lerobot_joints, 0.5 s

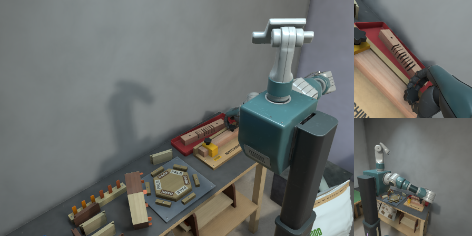R joints 24 71 -57 102 39 -32 39, 478 -322 80, 1 0 -100, 99 17 1, 21, tips -2 29 121, 25 63 124, 3 66 125, -10 43 56, -22 42 51. Torso joints 812. Base. Camera -411 814 1186, 62 -52 -59, -67 -74 -5
{"j1.pos": 23.8, "j2.pos": 71.3, "j3.pos": -56.8, "j4.pos": 102.4, "j5.pos": 38.7, "j6.pos": -31.8, "j7.pos": 38.9, "grip.pos": 22, "thumb_x.pos": -1.9, "thumb_y.pos": 28.6, "thumb_z.pos": 121.4, "index_x.pos": 25.4, "index_y.pos": 63.1, "index_z.pos": 124.1, "middle_x.pos": 3.2, "middle_y.pos": 65.9, "middle_z.pos": 124.7, "ring_x.pos": -10.1, "ring_y.pos": 43.2, "ring_z.pos": 55.5, "little_x.pos": -21.7, "little_y.pos": 41.5, "little_z.pos": 51.1, "t1.pos": 811.8, "forward.pos": 0.0, "left.pos": 0.0, "turn_left.pos": 0.0}

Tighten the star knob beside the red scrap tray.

{"j1.pos": 34.1, "j2.pos": 72.8, "j3.pos": -67.0, "j4.pos": 96.3, "j5.pos": 74.8, "j6.pos": -24.6, "j7.pos": -8.6, "grip.pos": 24, "thumb_x.pos": -1.8, "thumb_y.pos": 27.6, "thumb_z.pos": 121.6, "index_x.pos": 25.4, "index_y.pos": 64.5, "index_z.pos": 123.7, "middle_x.pos": 3.1, "middle_y.pos": 67.0, "middle_z.pos": 124.8, "ring_x.pos": -10.2, "ring_y.pos": 43.6, "ring_z.pos": 55.2, "little_x.pos": -21.0, "little_y.pos": 40.6, "little_z.pos": 51.9, "t1.pos": 812.0, "forward.pos": 0.0, "left.pos": 0.0, "turn_left.pos": 0.0}
